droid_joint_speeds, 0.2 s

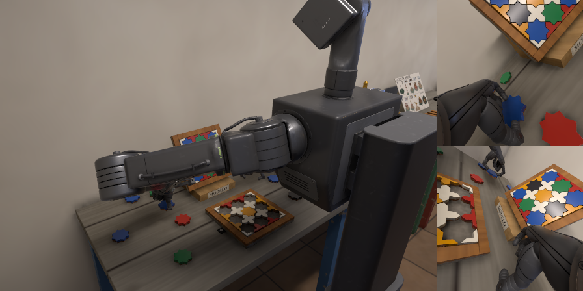R joints 59 54 -93 109 46 -35 28, 459 -138 48, -2 3 -100, 73 68 1, 32, tips 12 9 92, 13 70 92, 6 37 62, -8 34 55, -18 33 50. L joints 71 58 -107 107 29 -42 71, 505 235 54, 1 1 -100, -98 18 0, 27, tips 13 -14 91, 13 -68 91, 6 -38 53, -9 -35 48, -18 -35 43. Torso joints 802. Base. Camera -315 619 695, 73 -55 -41, -60 -80 0

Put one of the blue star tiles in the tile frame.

[0.11, -0.19, 0.12, -0.67, 0.26, -0.02, 0.04, 0.60, 0.000, 0.000, 0.000, 0.000, 0.000, 0.000, 0.000, 0.000, 0.000, 0.000, 0.000, 0.000, 0.000, 0.000, 0.000, -0.20, -0.33, 0.10, 0.37, -0.33, -0.57, 0.32, 0.86, 0.000, 0.000, 0.000, 0.000, 0.000, 0.000, 0.000, 0.000, 0.000, 0.000, 0.000, 0.000, 0.000, 0.000, 0.000, 0.000, 0.000, 0.000, 0.00]
